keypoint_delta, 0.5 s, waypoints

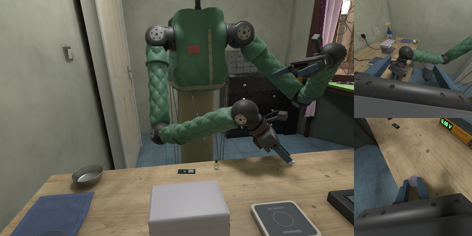R 348 371 569, 66 73 -20, -28 0 -96, 21. L 393 118 711, -92 25 -29, -25 17 95, 110. Camera 1241, -2 35 94, 100 6 0

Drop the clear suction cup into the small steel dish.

R316445504493499458483499476 L500500500499500500499499501
